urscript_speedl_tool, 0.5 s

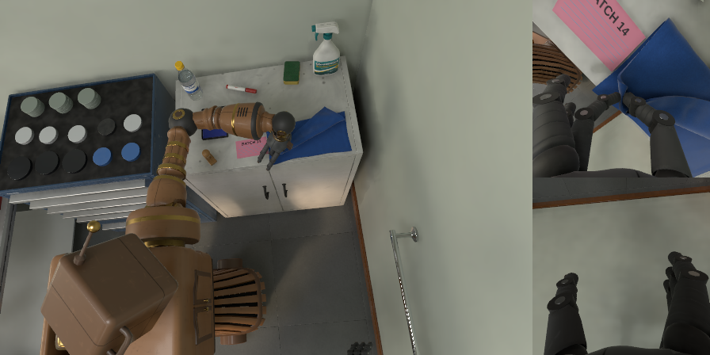R 160 1250 -238, 47 88 4, -8 0 100, 126, tips 0 -75 145, 23 74 147, 0 74 147, -23 74 147. L -109 1230 515, -17 98 2, 66 10 75, 0, tips 0 11 145, 23 -78 145, 0 -7 147, -23 -78 145. Camera 1275, -12 94 31, 99 12 0

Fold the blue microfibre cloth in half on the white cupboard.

speedl(in_tool([0.000, 0.000, 0.000, 0.00, 0.00, 0.00]), a=5) # right
rq_move(0) # right
set_thumb([0.000, 0.000, 0.000]) # right
set_index([0.000, 0.000, 0.000]) # right
set_middle([0.000, 0.000, 0.000]) # right
set_ring([0.000, 0.000, 0.000]) # right
speedl(in_tool([0.000, 0.000, 0.000, 0.00, 0.00, 0.00]), a=5) # left
rq_move(180) # left
set_thumb([0.000, 0.101, 0.039]) # left
set_index([0.000, -0.043, -0.027]) # left
set_middle([0.000, -0.128, 0.069]) # left
set_ring([0.000, -0.043, -0.027]) # left
